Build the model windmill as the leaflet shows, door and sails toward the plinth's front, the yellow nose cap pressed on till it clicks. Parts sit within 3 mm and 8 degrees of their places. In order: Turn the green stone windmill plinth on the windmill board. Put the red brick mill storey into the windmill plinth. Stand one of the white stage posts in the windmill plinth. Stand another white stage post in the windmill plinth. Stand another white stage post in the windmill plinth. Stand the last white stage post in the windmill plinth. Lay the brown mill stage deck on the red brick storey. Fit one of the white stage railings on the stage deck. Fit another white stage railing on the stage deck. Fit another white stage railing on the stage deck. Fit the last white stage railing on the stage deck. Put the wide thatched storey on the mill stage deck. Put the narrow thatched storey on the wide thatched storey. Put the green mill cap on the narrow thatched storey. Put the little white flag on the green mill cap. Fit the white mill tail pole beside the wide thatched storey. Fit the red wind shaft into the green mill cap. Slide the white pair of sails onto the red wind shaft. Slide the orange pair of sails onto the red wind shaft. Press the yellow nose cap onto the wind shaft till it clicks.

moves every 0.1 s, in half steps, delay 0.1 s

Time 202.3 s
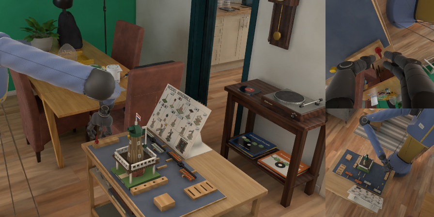C526 R418761688473590535404473495019t500478677i515520678m485520678e443631562

R494512506e500506507
R493506503
hold
R497498501
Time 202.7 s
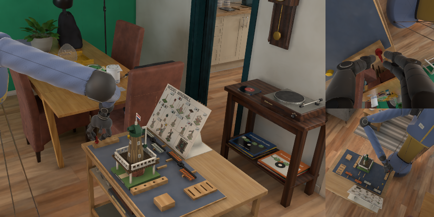C526 R417764689473590535404473495019t500478677i515520678m485520678e443633564

hold
R497496501500498500500
hold
Rt500505500i500495500m500495500
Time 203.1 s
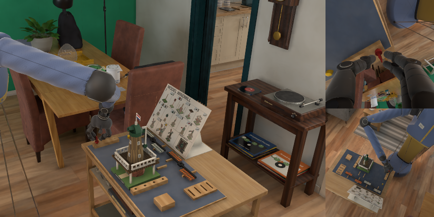C526 R417764689473590535404473495019t500478677i515520678m485520678e443633564

hold
Rt500505500i500495500m500495500
Rt500505500i500495500m500495500
Rt500505500i500495500m500495500
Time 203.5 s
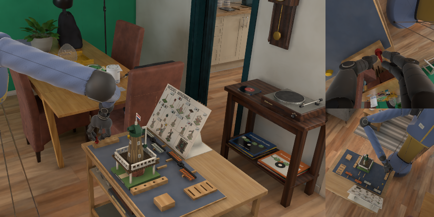C526 R417764689473590535404473495010t500483677i515515678m485515678e444633564

Rt500505500i500495500m500495500
Rt500505500i500495500m500495500
Rt500503500i500498500m500498500
R499494502t500504498i500496498m500497498
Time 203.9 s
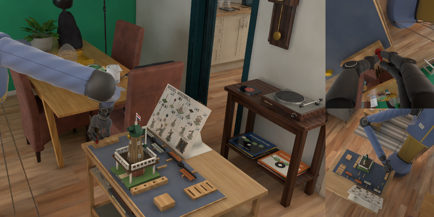C526 R417764689473590535404473495000t500488677i515511679m485510678e444633564

R499484502t500507496i500493496m500495497
R499468502t500510494i500491495m500493496
R497448501t500509495i500491496
R502436485504498493500t500509496m500496499
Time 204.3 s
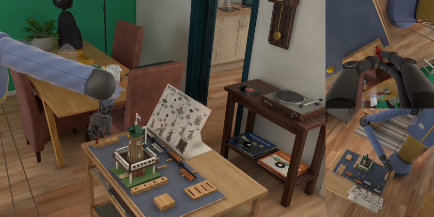C526 R417760689473590535404473495000t500490675i515510677m485505675e444632564

R511430462512492484500i500490497e485452428
R518432439517486475500
R523440423519482469500
R524450414521480466500
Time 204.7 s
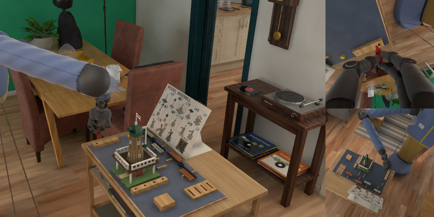C526 R421745680483589542402488486000t500490676i515510678m485504676e440622549

R525452412520478463500
R527450413519480460500e417472363
R527450416518480459500e411466372
R526452415515482460500e400476372
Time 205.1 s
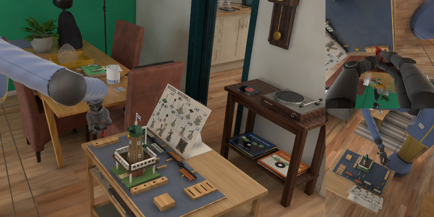C526 R428735661501585553406519472000t500491675i515510678m485504676e426616520

R526452415513482459500e387488374
R526452415511482458500e378494380
R528450414510484457500i500489496m500497499e374494391
R528452412509484454500e366496401
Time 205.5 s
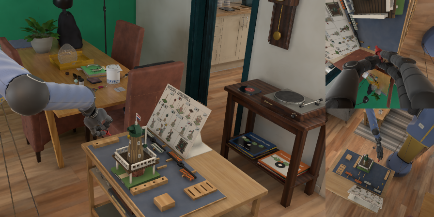C526 R435724642519577561421549463000t500491675i515510678m485504676e403612495

R529450410508486451500
R530446404508486449500
R532446400504486447500
R534452413502490450500
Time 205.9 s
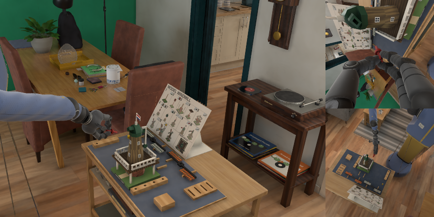C526 R442713621538563568449575458000t500491675i515509678m485504676e374611475

R536462436501494459500
R533480469501496475500
R526496499502498489500
R514502511
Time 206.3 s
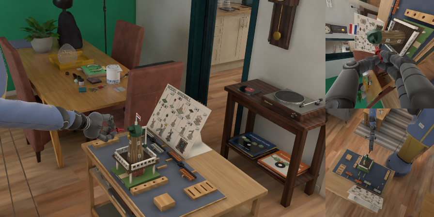C526 R450706610549552570471585456000t500491675i515509678m485504676e357609468

hold
R496496502
hold
hold
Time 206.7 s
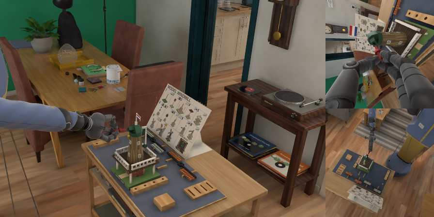C526 R451707610549552570472586457000t500491675i515509678m485504676e359610468

hold
R501498503t500508497i500489495
R503496502500502500500
R505494503501504503500
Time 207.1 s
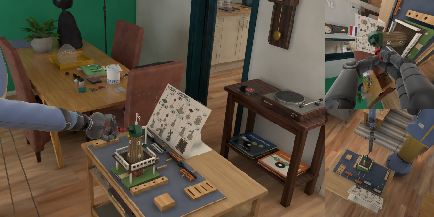C526 R452707611549552570471586457000t500491675i515509678m485504676e359610468

R507492504501504505500
R505494503
R503496502
R501496503500502500500
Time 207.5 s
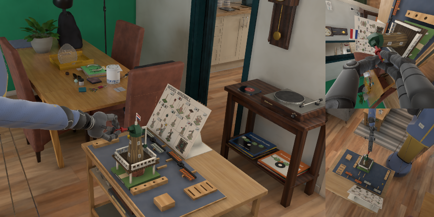C526 R453706611549552569468585458000t500491676i515509678m485504676e360610469

hold
R496496502500500500500
hold
hold
R499498502498500499500
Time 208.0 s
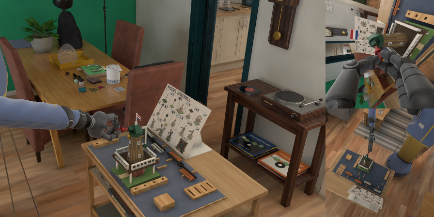C526 R454706611550552569468585458000t500491676i515509678m485504676e361610469

R501498503
R502496504498498499500
R501496505
R501498505
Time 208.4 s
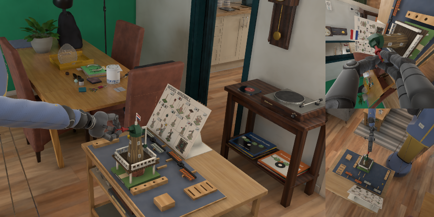C526 R455706611549553569469585457000t500491676i515509678m485504676e361610469

Ri500488494
R499498502
hold
hold
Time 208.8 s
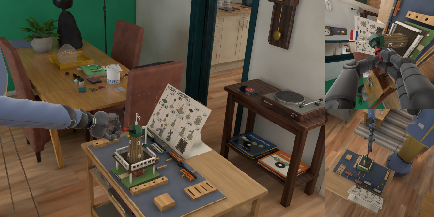C526 R455706612549553569469585457000t500491676i515509678m485504676e362610470

hold
R501498505
R506500509
R512502512
R515502514500502500500
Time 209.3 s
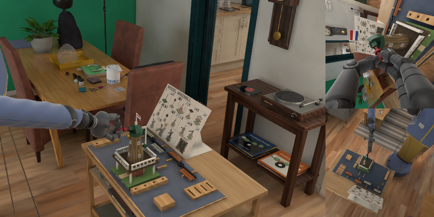C526 R456707613549553569469585457000t500491676i515509678m485504676e364610470

R513500513
R508498510
R501498505
hold
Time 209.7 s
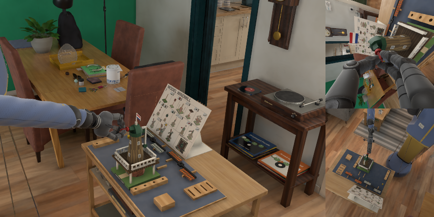C526 R459708615550553569468585458000t500491676i515510678m485504676e368611472

hold
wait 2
Rt500504499i500493497m500498499
Rt500501500i500499500m500499500
Rt500498500i500502500m500502500
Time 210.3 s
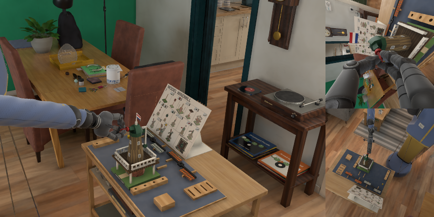C526 R459708615550553569468585458000t500491676i515510678m485504676e368611472

Rt500497500i500503500m500503500
Rt500496500i500503500m500505500
Rt500492500i500508499m500510501
Rt500483500i500515499m500519501
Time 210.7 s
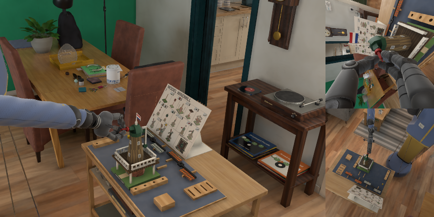C526 R459708615550553569468585458000t500488676i515513679m485506676e368611472

Rt500483500i500516499m500520501
Ri500511500m500515501
Rm500508501
hold
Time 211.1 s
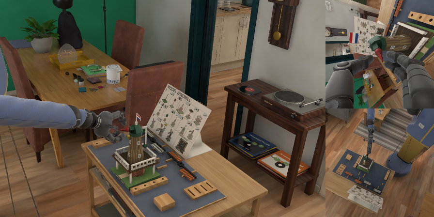C526 R459708615550553569468585458030t500472676i515526678m485524677e368611472

hold
R496494500
R494492494
R488486486m500501500
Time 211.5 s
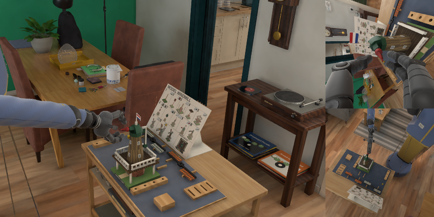C526 R459707614550553569468585458037t500469676i515529678m485529678e368611472

R479478476
R467474473499500502500
R455474482497500505500
R448482506492502509500
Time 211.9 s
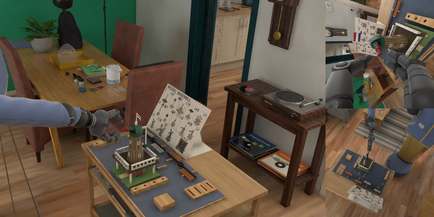C526 R454703609549554568467584457038t500469676i515529678m485529678e359609469

R444500539488504516500
R464518564486504520500
R500532577483504520500
R526540581484506518500
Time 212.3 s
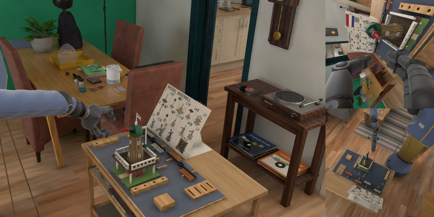C526 R445705618544565562457576452038t500469676i515529678m485530678e363609470

R534542583484506518500
R530542581482506517500
R530538581484506516500
R529538580484506516500
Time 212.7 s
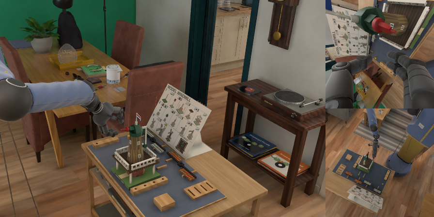C526 R453716635537576553445564446038t500469676i515529678m485530678e393612487

R530538579484506516500e615500607
R531538580484508516500e609500617
R532540582484508516500e602500625
R534542583482508515500
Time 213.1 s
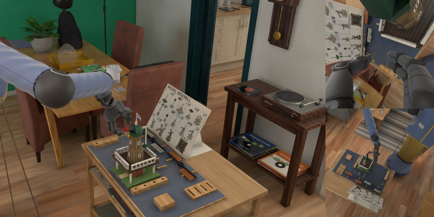C526 R459725652529586543435550443038t500469676i515529678m485530678e418614510

R537540583482508515500
R537542583482508515500
R541544583481508516500
R547544584481508516500
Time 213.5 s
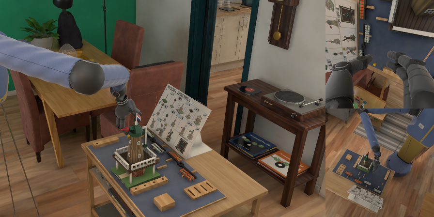C526 R468736670520593530427535441038t500469676i515529678m485530678e437615539

R554544584481510516500e549514655
R559546580480510514500e539514659
R560544576480508514500e529516657
R557542572481508512500
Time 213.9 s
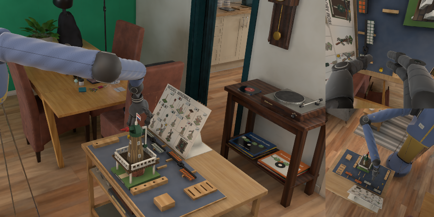C526 R480747687509598516420516442038t500469676i515529678m485530678e448618573

R556538569482508510500
R551542563482508510500
R546548556483508509500
R529546536
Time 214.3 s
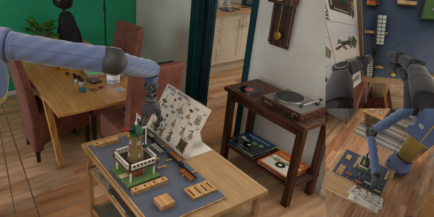C526 R492757701499600503416500446038t500469676i515529678m485530678e450623606

R511538513
R501522498499500497500
hold
hold
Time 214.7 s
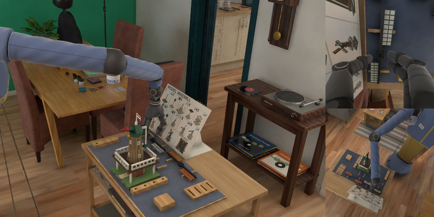C526 R495764704498600500415498447038t500469676i515529678m485530678e448629619

hold
R496510502
R495522501
R495532501
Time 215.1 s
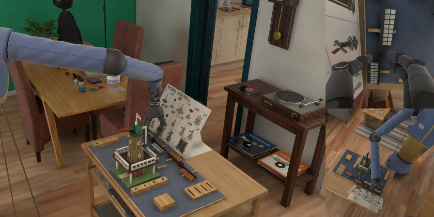C526 R495766704498600500415498447038t500469676i515529678m485530678e448629619

R496534502
R497528501500500500500
R497516501
R496506500
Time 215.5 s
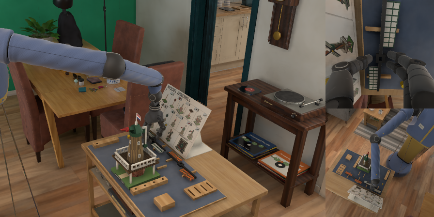C526 R495773704498600500415498447038t500469676i515529678m485530678e447634622

hold
hold
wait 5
Rt500504500i500495500m500496500
hold
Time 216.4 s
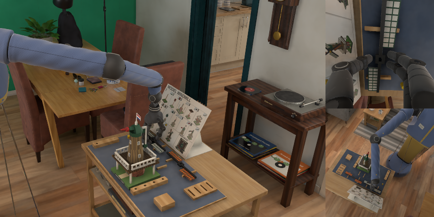C526 R494773704498600500415498447038t500469676i515529678m485530678e446635622

Rm500496500
Rt500504500i500495500m500496500
Rt500504500i500495500m500496500
Rm500496500
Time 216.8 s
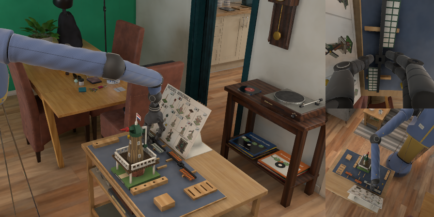C526 R494773704498600500415498447029t500473676i515524678m485525678e446635622

Rt500504500i500495500m500496500
Rt500499500i500501500m500496500
Ri500501500m500499500
Rt500505498i500496498m500497499
Rt500511497i500491497m500494498
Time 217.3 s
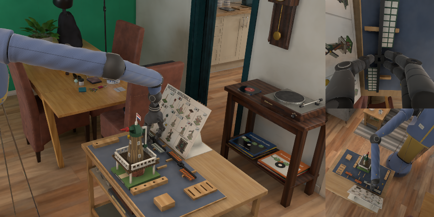C526 R494773704498600500415498447025t500474676i515522678m485521678e446635622

hold
R496486500
R496470500m500494498
R489452498501504498500t500509497m500493498
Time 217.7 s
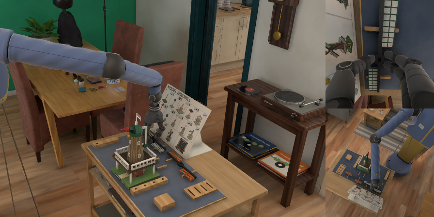C526 R494772704498600500415498447021t500477676i515520678m485521678e447634621

R473440495504512493500i500492498
R447442491509524489500
R421456487514534485500t500510496i500491497m500492497e506494401
R404468484519542484500t500512496i500490497m500491497e500508392
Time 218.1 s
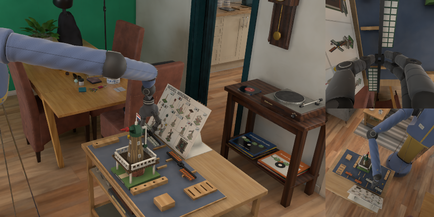C526 R487761702505600504409506459021t500477676i515520678m485521678e449629609

R400468477525548482500e493514379
R402464462527552482500
R411456446532552482500
R425452431535552484500e470514356
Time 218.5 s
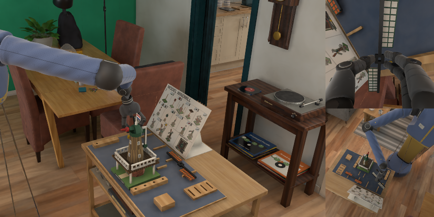C526 R467753696523596517403524496021t500477676i515520678m485521678e448630584

R437452418537550489500e463500352
R447450414538546490500e453498350
R452452413537542492500e438512343
R455452412537540492500e424518340
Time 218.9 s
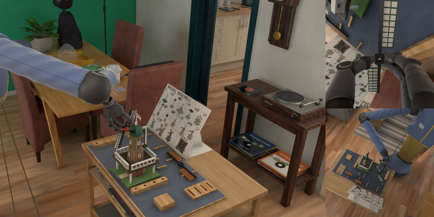C526 R455742679540587530412528538020t500477676i515520678m485521678e441631553

R456454418539538493500e411518341
R458458423540534496500e399516346
R461460425540532496500e388516353
R463460429538528495500
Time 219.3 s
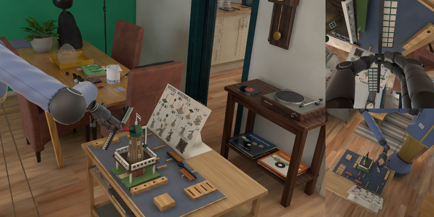C526 R446732661553575540427516567020t500477676i515520678m485521678e424634522

R467462435537526497500
R470464438537524497500
R472464434539522498500
R475464429542522497500
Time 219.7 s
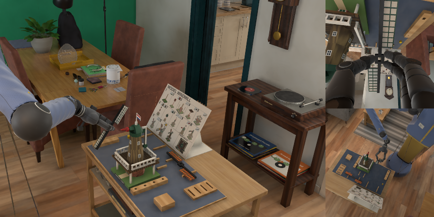C526 R440723647562563546443497582020t500477676i515520678m485521678e402636498

R479462427544524496500
R493462414550526498500
R511462404559526498500
R532466400562524498500
